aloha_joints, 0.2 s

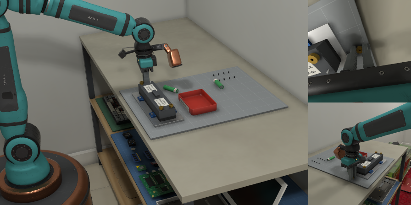R joints -7 -4 119 0 65 0, 578 60 24, 0 0 -100, -12 99 0, 14. Camera 541 -1786 898, 3 89 -46, 100 -7 -7
[-0.115, -0.075, 2.074, 0.003, 1.142, -0.006, 0.13]

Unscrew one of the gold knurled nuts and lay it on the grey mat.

[-0.114, -0.074, 2.078, 0.003, 1.138, 0.056, 0.00]
